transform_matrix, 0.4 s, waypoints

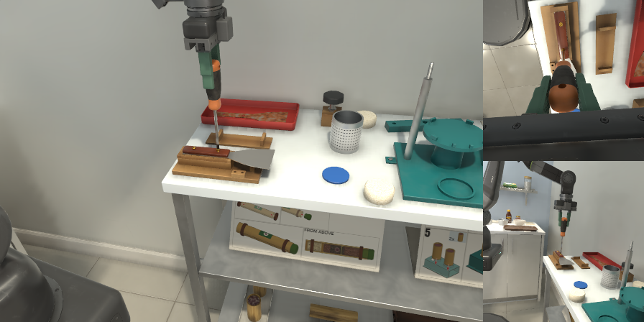R 531 -118 218, 0 0 -100, 99 13 0, 31. Base. Camera -61 -446 492, 74 34 -58, 39 -92 -5
matrix: -0.135 0.991 0.000 0.531 0.991 0.135 0.000 -0.118 0.000 0.000 -1.000 0.218; gripper: 0.031
base: 0.000 0.000 0.000

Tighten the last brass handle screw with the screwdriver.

matrix: 0.639 0.770 0.001 0.528 0.770 -0.639 0.000 -0.117 0.001 0.001 -1.000 0.217; gripper: 0.021
